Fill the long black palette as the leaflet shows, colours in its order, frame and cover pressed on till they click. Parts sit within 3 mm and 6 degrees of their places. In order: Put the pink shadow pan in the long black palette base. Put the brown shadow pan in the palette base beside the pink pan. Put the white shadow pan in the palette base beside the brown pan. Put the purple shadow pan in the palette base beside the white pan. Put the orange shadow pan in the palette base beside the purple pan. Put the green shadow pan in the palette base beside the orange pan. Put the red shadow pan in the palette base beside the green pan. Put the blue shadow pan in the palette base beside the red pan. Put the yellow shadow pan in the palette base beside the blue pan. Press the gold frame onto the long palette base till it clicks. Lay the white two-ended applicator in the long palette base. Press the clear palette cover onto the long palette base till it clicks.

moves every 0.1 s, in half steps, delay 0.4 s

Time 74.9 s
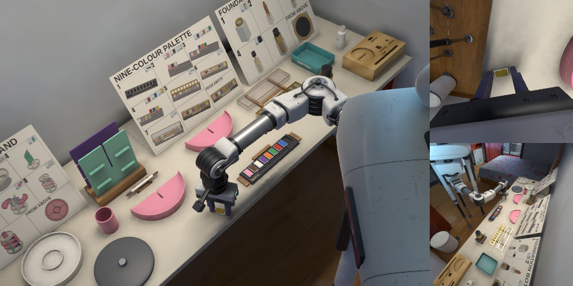C549 R474781425500600500405500532039e548720476

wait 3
R500494500500500500492
R500486500
R506470508500502500500
R520456522500506500500
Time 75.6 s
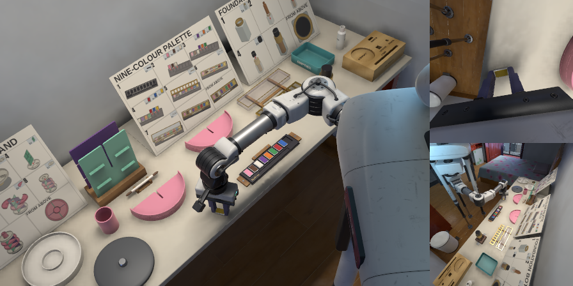C549 R474781425500600500405500532029e548720476

R537456544500510500500
R556468565499514498500
R566480578499518498500
R570486582500518500500
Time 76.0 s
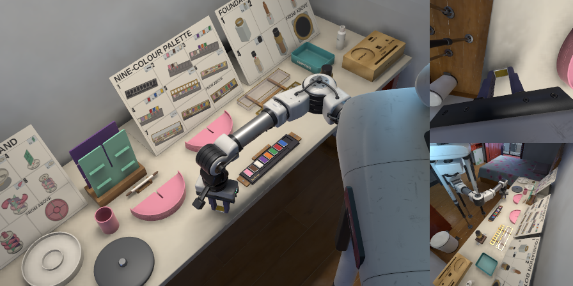C549 R475777426500600500405500533029e548719476

R572490581500518500500e596504529
R573492583500518500500
R571496584500520497500
R571502584500520497500
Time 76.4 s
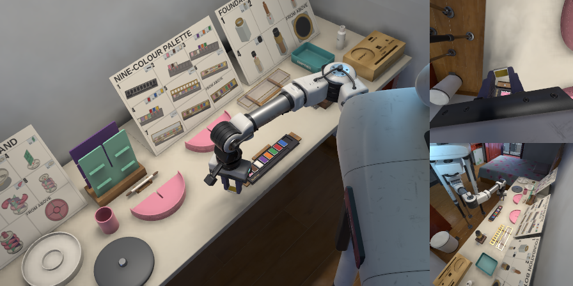C549 R486771439500600500409500542029e562715482

R570502582502520499500
R573504583500518500500
R573506583500518500500
R573510583500518500500
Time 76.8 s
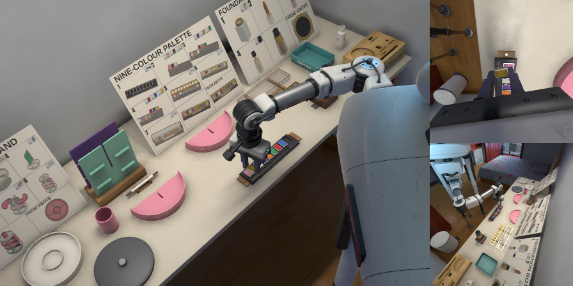C549 R503770458500600500417500555029e587715488

R569514581502518499500
R566516578502518499500
R556520565500514500500e560518486
R542524546
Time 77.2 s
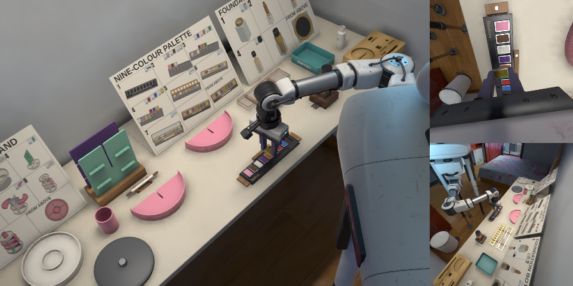C549 R515771472500600500424500565029e602716488

R523522525
R507516509502500499500
hold
hold
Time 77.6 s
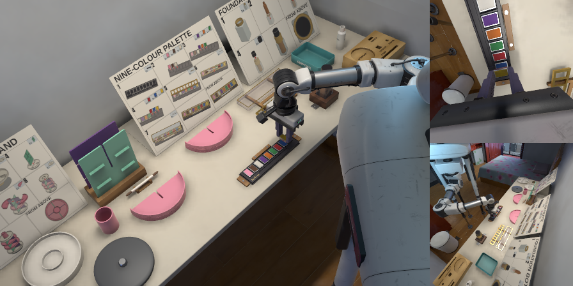C549 R528774486499600500431500573029e617717485

R500500500
hold
hold
R500502500
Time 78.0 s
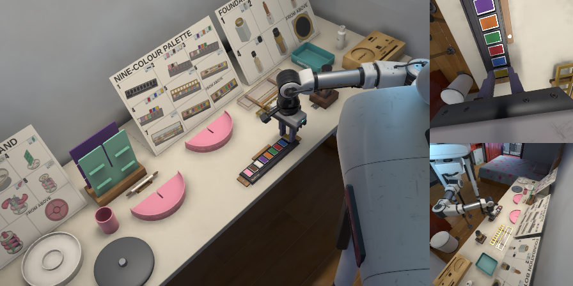C549 R530777488500600500431500573029e619720484

R501506502
R501510502
R500510500
R500510500
R500508500
R500506500
hold
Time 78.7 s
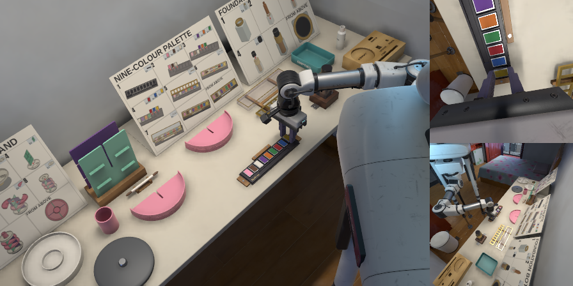C549 R530778489500600500431500573029e620720484

hold
R500500500
hold
R500500500500500500510
